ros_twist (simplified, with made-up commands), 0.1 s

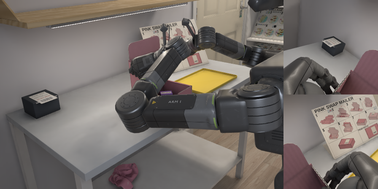R 625 -126 191, 64 43 -64, 56 -83 0, 2, tips 19 39 124, 24 59 127, 6 54 125, -10 43 56, -22 42 51. L 612 89 191, 69 -35 -63, -46 -89 -1, 1, tips 21 -38 125, 25 -58 127, 6 -52 125, -10 -43 56, -22 -42 51. Base. Camera -177 835 549, 66 -64 -39, -71 -70 -5

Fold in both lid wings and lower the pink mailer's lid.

right_twist: {linear: {x: 0.000, y: 0.000, z: 0.000}, angular: {x: 0.00, y: 0.00, z: 0.00}}
right_gripper: {position: 0.000}
right_thumb: {thumb_x: -0.010, thumb_y: -0.011, thumb_z: 0.001}
right_index: {index_x: 0.002, index_y: 0.012, index_z: 0.000}
right_middle: {middle_x: 0.000, middle_y: 0.000, middle_z: 0.000}
right_ring: {ring_x: 0.000, ring_y: 0.000, ring_z: 0.000}
right_little: {little_x: 0.000, little_y: 0.000, little_z: 0.000}
left_twist: {linear: {x: 0.000, y: 0.000, z: 0.000}, angular: {x: 0.00, y: 0.02, z: 0.00}}
left_gripper: {position: 0.000}
left_thumb: {thumb_x: -0.008, thumb_y: 0.011, thumb_z: 0.001}
left_index: {index_x: 0.000, index_y: 0.000, index_z: 0.000}
left_middle: {middle_x: 0.000, middle_y: 0.000, middle_z: 0.000}
left_ring: {ring_x: 0.000, ring_y: 0.000, ring_z: 0.000}
left_little: {little_x: 0.000, little_y: 0.000, little_z: 0.000}
cmd_vel: {linear: {x: 0.000, y: 0.000}, angular: {z: 0.00}}
